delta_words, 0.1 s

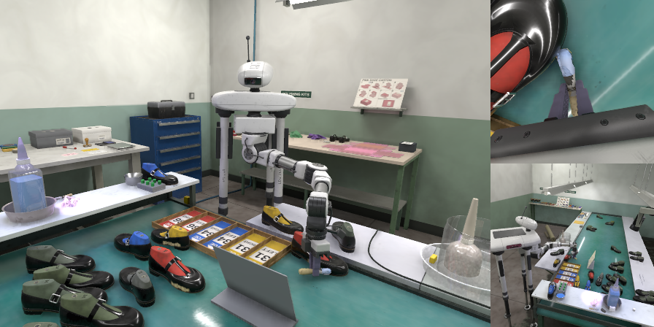R 245 597 927, 1 100 -7, 23 -7 -97, 14. Base. Camera 1326, 0 24 97, 100 -2 0

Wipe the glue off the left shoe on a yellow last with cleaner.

R right 6 up 1 away 3 tipnear 1 close 13 B500500500
